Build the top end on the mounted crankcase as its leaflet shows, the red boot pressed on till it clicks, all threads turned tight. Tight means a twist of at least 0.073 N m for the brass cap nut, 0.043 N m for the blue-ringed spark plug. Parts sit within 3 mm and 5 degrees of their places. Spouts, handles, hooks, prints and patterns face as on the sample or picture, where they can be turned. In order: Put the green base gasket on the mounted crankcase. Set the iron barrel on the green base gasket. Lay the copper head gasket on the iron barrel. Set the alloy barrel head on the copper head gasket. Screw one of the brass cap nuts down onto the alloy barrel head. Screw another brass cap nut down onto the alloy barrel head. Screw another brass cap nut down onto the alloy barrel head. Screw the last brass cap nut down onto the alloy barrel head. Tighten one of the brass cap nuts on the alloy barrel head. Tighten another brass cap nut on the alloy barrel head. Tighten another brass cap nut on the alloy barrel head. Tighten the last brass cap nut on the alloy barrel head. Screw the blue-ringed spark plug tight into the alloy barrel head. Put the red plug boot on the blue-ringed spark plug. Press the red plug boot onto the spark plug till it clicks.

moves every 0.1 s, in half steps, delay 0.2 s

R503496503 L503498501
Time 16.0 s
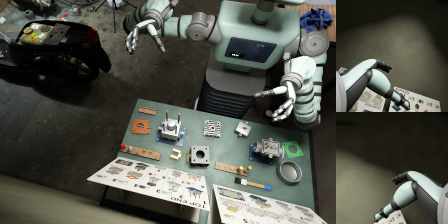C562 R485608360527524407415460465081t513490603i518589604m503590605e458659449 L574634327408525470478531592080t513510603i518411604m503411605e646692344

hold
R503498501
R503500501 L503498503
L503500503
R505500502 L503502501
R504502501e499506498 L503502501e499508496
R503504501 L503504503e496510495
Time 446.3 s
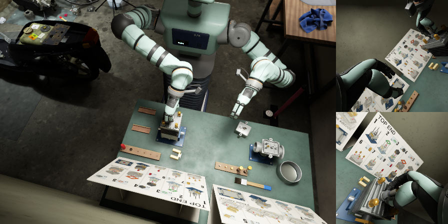C562 R503690345500600500448500414013t507525604i520549605m507552606e457629412 L567681345478590463546543578037t512486605i517436605m504436606e640698402

Rt502498500i500502500m500501500
Rt502497501i500503500m500502500
Rt502495500i500507500m500506499
Rt503496500m499506499
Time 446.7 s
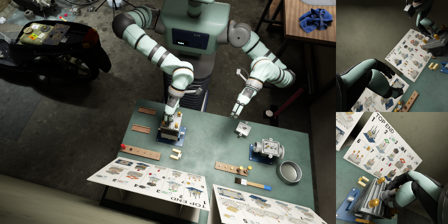C562 R502690345500600499447499415018t508522604i521552605m507554606e458629412 L566681345478590463546543578037t512486605i517436605m504436606e640698402

Rt503499500
Rm499501500
Ri499501500
hold
Rt501500500
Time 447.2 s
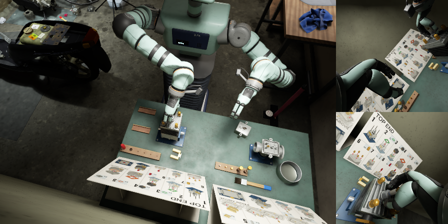C562 R502690345500600499447499415027t512519604i520558605m505559605e458629412 L567681345478590463546543578037t512486605i517436605m504436606e640698402

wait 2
R499468503
R499440503500498500500
R490432501500492500500
R478440499500484500500t500499500i500502500m500502500
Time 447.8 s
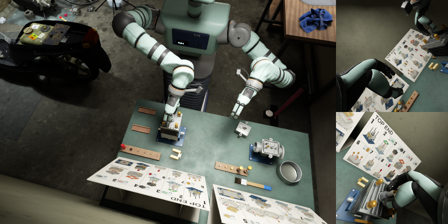C562 R503686345500600499447499415027t512519604i520559605m505559605e458628412 L567681345478590463546543578037t512486605i517436605m504436606e640698402

R453472493500474500500
R428508487500468500500
R415536481502468499500
R414550479500468500500
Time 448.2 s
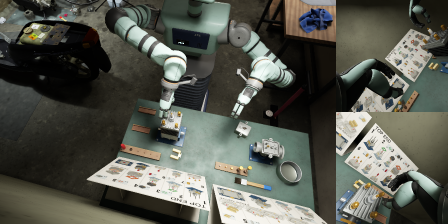C562 R498677344500600500458499409029t512519604i520560605m505560605e451626416 L567681345477590463546543578037t512486605i517436605m504436606e640698402

R418556478500470500500
R423558478500472500500
R424560476500472500500e454556508
R423560474500472500500
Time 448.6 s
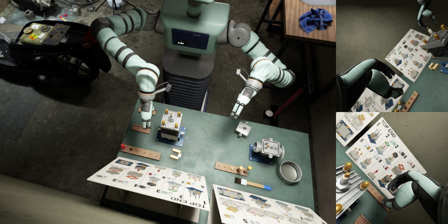C562 R477689338500600501484500401030t512519604i520561605m505561605e433638418 L566681345478590463546543578037t512486605i517436605m504436606e640698402

R423560474498470501500
R421560475498470501500
R422560476500472500500
R426560477500472500500
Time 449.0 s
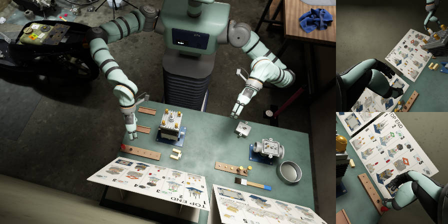C562 R460703332500600500506500400030t512519604i520561605m505561605e423650420 L566681345478590463546543578037t512486605i517436605m504436606e640698402

R439558483498472501500
R456554490498474501500
R477538495498482501500
R492522501498490501500
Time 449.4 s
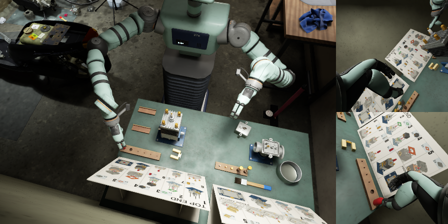C562 R447715327500600501524501403030t512519604i520561605m505561605e420664420 L566681345478590463546543578037t512486605i517436605m504436606e641698402

R499508503
R501502504
hold
R501498502
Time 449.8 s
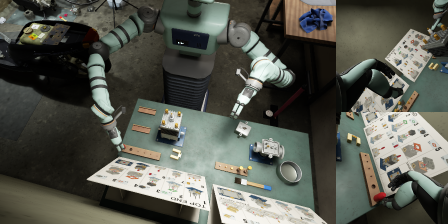C562 R443722326500600500533500406030t512519604i520561605m505561605e420670419 L566681345478590463546543578037t512486605i517436605m504436606e641698402

hold
hold
R501510504
R501526504
R501532502
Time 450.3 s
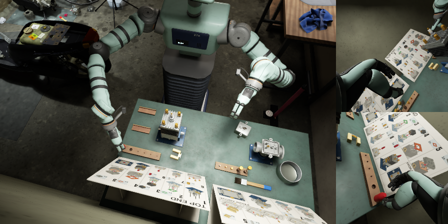C562 R443722326500600500533500406030t512519604i520561605m505561605e420670419 L566681345478590463546543578037t512486605i517436605m504436606e640698402

R499528503
R499514503
hold
R501496504
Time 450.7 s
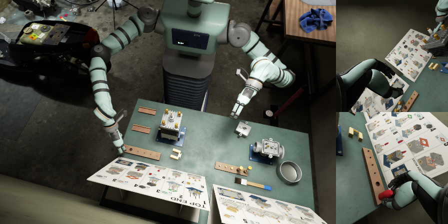C562 R444729326500600500533500406030t512519604i520561605m505561605e421673419 L566681345478590463546543578037t512486605i517436605m504436606e640698402

Rt500502500i500499500m500497500
Rt500504500i500496500m500495500
hold
Rt500504500i500497500m500495500
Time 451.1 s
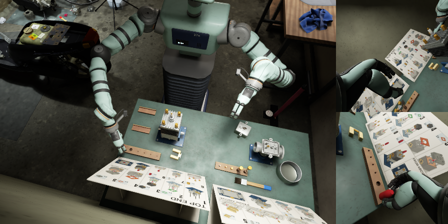C562 R444729326500600500533500406028t512519604i520560605m505560605e421674419 L566681345478590463546543578037t512486605i517436605m504436606e641698402

Ri500497500m500495500
Rt500503500i500497500m500495500
Rt500503500i500496500m500495500
Rt500503500m500495500
